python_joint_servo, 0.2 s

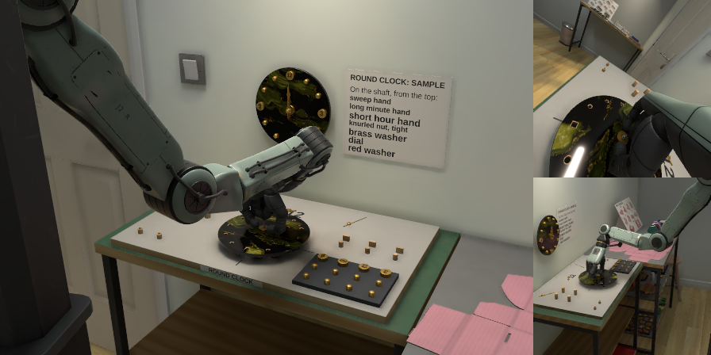R joints 32 26 68 37 -96 -91, 594 -172 893, 1 0 -100, 46 89 1, 14, tips 22 33 129, 23 80 131, 8 53 89, -14 48 79. Torso joints 768. Base. Camera -572 -467 1517, 90 22 -38, 23 -97 -2
arm.servo_j([0.551, 0.452, 1.195, 0.653, -1.668, -1.581])
arm.gripper.move(0.014)
arm.move_thumb(0.022, 0.033, 0.129)
arm.move_index(0.023, 0.080, 0.131)
arm.move_middle(0.008, 0.053, 0.089)
arm.move_ring(-0.014, 0.048, 0.079)
torso.move(0.768)
base.move(0.000, 0.000, 0.000)

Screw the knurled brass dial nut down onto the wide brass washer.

arm.servo_j([0.548, 0.464, 1.176, 0.648, -1.683, -1.603])
arm.gripper.move(0.013)
arm.move_thumb(0.022, 0.034, 0.129)
arm.move_index(0.024, 0.080, 0.130)
